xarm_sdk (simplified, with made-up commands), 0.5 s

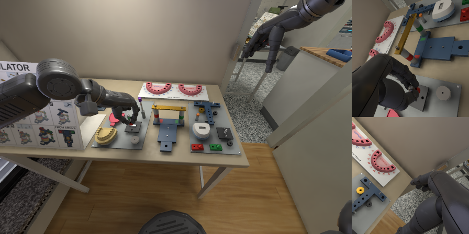R 507 -357 1107, 0 0 -100, 100 0 0, 96, tips 15 -12 123, 21 106 124, 4 106 125, -13 107 122, -28 104 102. L 492 80 914, 0 0 -100, -49 87 0, 4, tips 15 -36 124, 24 -53 125, 6 -57 125, -10 -41 56, -22 -41 51. Base. Camera 172 -18 1248, 67 -16 -72, -20 -98 4
right.set_servo_cartesian([506.9, -357.1, 1107.3, -179.8, -0.1, 90.0])
right.set_gripper_position(850)
right.move_thumb(14.9, -12.0, 123.1)
right.move_index(21.1, 105.6, 124.2)
right.move_middle(3.9, 106.3, 125.3)
right.move_ring(-12.6, 106.7, 121.6)
right.move_little(-28.2, 104.3, 102.2)
left.set_servo_cartesian([491.7, 79.6, 913.9, -179.9, -0.1, -150.3])
left.set_gripper_position(32)
left.move_thumb(15.2, -36.2, 123.9)
left.move_index(23.8, -52.7, 124.5)
left.move_middle(6.0, -57.1, 124.9)
left.move_ring(-10.3, -41.5, 56.3)
left.move_little(-21.8, -41.3, 51.1)
base.move(0.0, 0.0, 0.0)

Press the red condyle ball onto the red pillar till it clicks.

right.set_servo_cartesian([506.8, -357.9, 1107.2, -179.9, -0.1, 90.0])
left.set_servo_cartesian([531.1, 1.7, 975.3, -179.8, 0.0, -150.3])
left.set_gripper_position(0)
left.move_thumb(16.3, -45.2, 121.0)
left.move_index(22.6, -48.7, 123.0)
left.move_middle(6.3, -51.8, 122.7)
left.move_ring(-10.4, -42.5, 55.9)
left.move_little(-21.3, -41.3, 50.9)
